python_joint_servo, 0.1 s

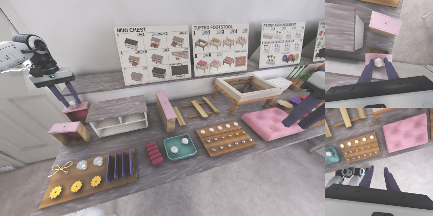R joints 117 79 -96 103 -80 108 -146, 385 -441 213, 1 0 -100, -15 -99 0, 38. L joints 99 47 -94 51 -87 95 -144, 576 453 143, 1 1 -100, -53 85 0, 39. Torso joints 294. Base. Head 0 42. Camera 153 0 490, 74 0 -67, 0 -100 0
right.servo_j([2.045, 1.385, -1.680, 1.800, -1.405, 1.893, -2.555])
right.gripper.move(0.038)
left.servo_j([1.721, 0.812, -1.637, 0.883, -1.524, 1.663, -2.512])
left.gripper.move(0.039)
torso.move(0.294)
base.move(0.000, 0.000, 0.000)
head.move(0.002, 0.734)

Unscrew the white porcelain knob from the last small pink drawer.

left.servo_j([1.720, 0.812, -1.636, 0.881, -1.523, 1.663, -2.508])
left.gripper.move(0.000)
